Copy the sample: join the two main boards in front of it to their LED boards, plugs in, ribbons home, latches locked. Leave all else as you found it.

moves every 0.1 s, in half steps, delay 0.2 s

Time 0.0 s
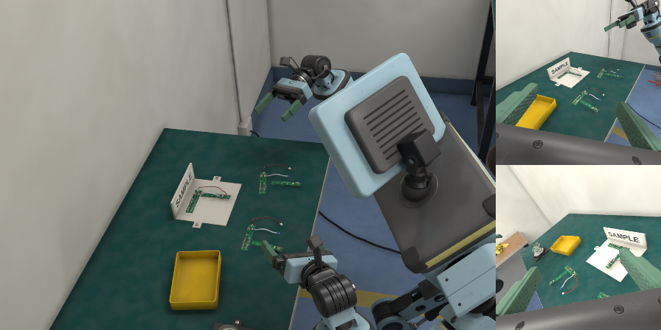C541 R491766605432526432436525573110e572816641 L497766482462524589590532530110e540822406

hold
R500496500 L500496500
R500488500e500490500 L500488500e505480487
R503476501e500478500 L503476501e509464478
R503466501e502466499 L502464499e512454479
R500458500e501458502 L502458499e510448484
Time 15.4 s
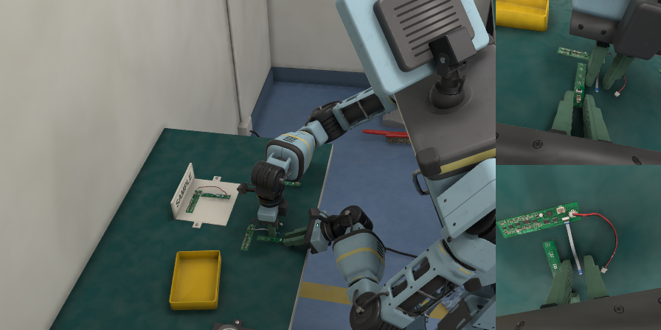C541 R488825544500600500526500597018e534778605 L495823534416550522526500597015e544791445

hold
R500500500
R500500500500500500482 L500498500500500500500
R500498500
L498498501
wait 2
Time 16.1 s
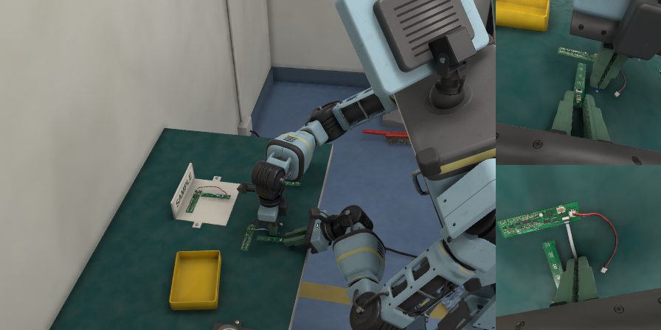C541 R488825543500600500526500597000e534778605 L495823533416550522526500597015e544791445

hold
hold
R500498500501500502500
R500494500
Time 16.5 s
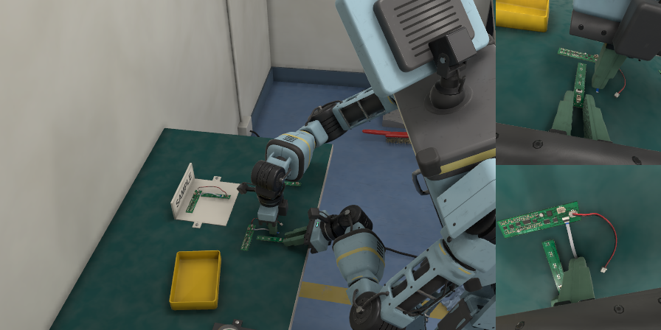C541 R488825544500600500526500597000e534778605 L495823534416550522526500597015e544791445

R500490500502500504500
R500490500502500504500
R500492500502500504500
R500492500
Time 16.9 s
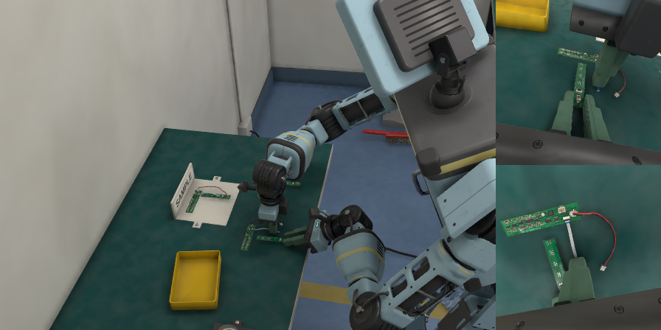C541 R488823543498600501526500597000e533777606 L495823534416550522526500597015e544791445

hold
hold
hold
hold
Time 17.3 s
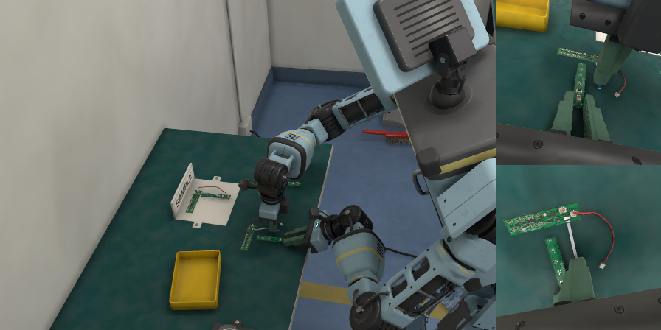C541 R488822543497600501526500597000e533777606 L495823534416550522526500597015e544791445

hold
hold
hold
hold
hold
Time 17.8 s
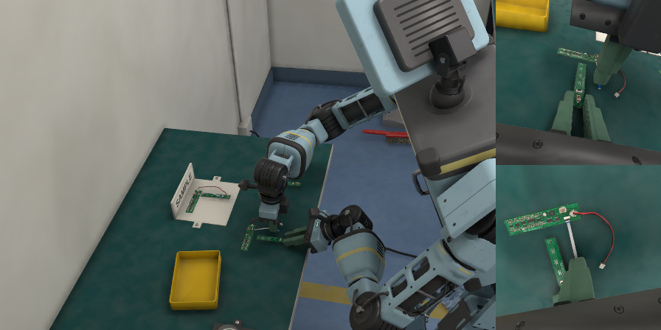C541 R488822543497600501526500597000e533777606 L495823534416550522526500597015e544791445

hold
L501500506500502500500
L504500513
L506500522500504500500
L505500529500506500500
L502500528500506500500
